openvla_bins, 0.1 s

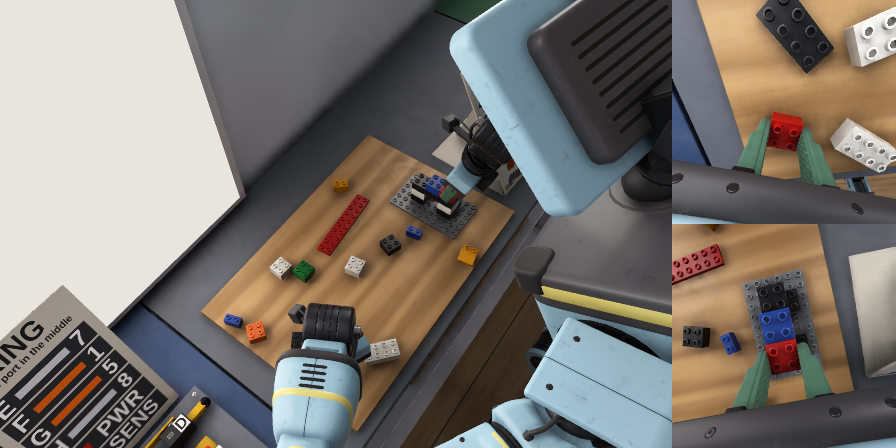R 231 -69 1136, -19 36 91, 62 -68 40, 31. L 4 269 1009, 7 56 83, 86 -45 23, 31. Base. Camera 1741, -6 -55 -83

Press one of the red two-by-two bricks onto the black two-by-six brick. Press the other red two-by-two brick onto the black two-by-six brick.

128 129 130 128 128 128 1 128 128 128 128 128 128 1 128 128 128
